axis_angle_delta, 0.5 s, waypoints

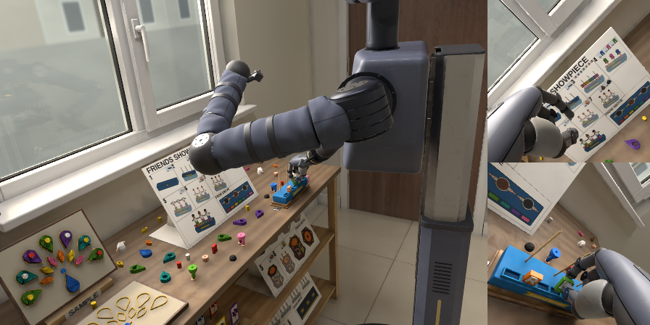R 366 -324 814, 14 -22 -97, 88 -42 22, 0, tips 18 54 118, 21 70 126, 6 36 72, -9 33 68, -20 34 62. L 517 -50 1088, 0 0 -100, -93 38 0, 0, tips 16 -45 122, 21 -77 126, 5 -36 72, -9 -33 68, -19 -33 63. Base. Camera -26 992 1443, 39 -84 -36, -92 -38 -10

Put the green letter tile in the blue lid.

right position: 0.1 -0.2 -0.2; rotation: 0.02 -0.12 0.99 8.0; thumb: 0.1 0.7 -0.4; index: 0.0 -0.9 -0.2; middle: 0.0 0.0 0.1; ring: 0.0 0.0 -0.1; little: 0.1 0.1 0.0
left position: 0.0 0.0 0.0; thumb: 0.0 0.0 0.0; index: 0.0 0.0 0.0; middle: 0.0 0.0 0.0; ring: 0.0 0.0 -0.1; little: 0.1 0.0 0.0
base: 0.0 0.0 0.0
